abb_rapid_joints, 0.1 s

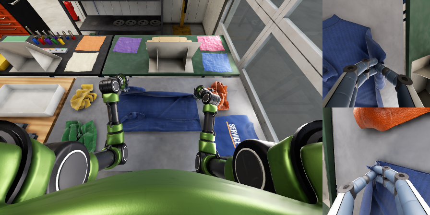R joints 10 -1 109 25 -49 147, 593 -268 864, 39 0 -92, -89 -26 -38, 0, tips 0 -9 145, 12 4 146, -12 3 146. L joints 6 5 118 16 -65 158, 602 245 953, 35 0 -94, 91 -25 34, 0, tips 0 7 145, 12 -5 147, -12 -4 146. Torso joints 611. Base. Head 0 62. Camera 98 0 1598, 47 0 -88, 0 -100 0
T_ROB_R: MoveAbsJ [10.4,-1.4,108.7,25.0,-49.2,146.5], vmax, fine, tool0;
T_ROB_R: g_MoveTo 0.0;
T_ROB_R: Set_thumb [0.0,-9.3,145.1];
T_ROB_R: Set_index [11.5,3.6,146.0];
T_ROB_R: Set_middle [-11.5,3.4,146.1];
T_ROB_L: MoveAbsJ [6.3,5.4,117.8,16.3,-65.4,158.4], vmax, fine, tool0;
T_ROB_L: g_MoveTo 0.0;
T_ROB_L: Set_thumb [0.0,6.7,145.0];
T_ROB_L: Set_index [11.5,-5.4,146.9];
T_ROB_L: Set_middle [-11.5,-4.4,146.3];
Set_torso [611.2];
Set_base [0.0,0.0,0.0];
Set_head [0.0,62.0];

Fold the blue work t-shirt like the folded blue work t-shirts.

T_ROB_R: MoveAbsJ [11.0,-5.0,110.3,28.4,-44.6,142.7], vmax, fine, tool0;
T_ROB_R: g_MoveTo 0.5;
T_ROB_R: Set_thumb [0.0,15.2,131.3];
T_ROB_R: Set_index [11.5,-14.7,136.6];
T_ROB_R: Set_middle [-11.5,-15.5,135.8];
T_ROB_L: MoveAbsJ [7.1,-1.0,123.2,17.3,-63.0,157.7], vmax, fine, tool0;
T_ROB_L: Set_thumb [0.0,-18.3,130.0];
T_ROB_L: Set_index [11.5,14.6,136.4];
T_ROB_L: Set_middle [-11.5,14.8,136.0];
Set_head [0.1,62.0];
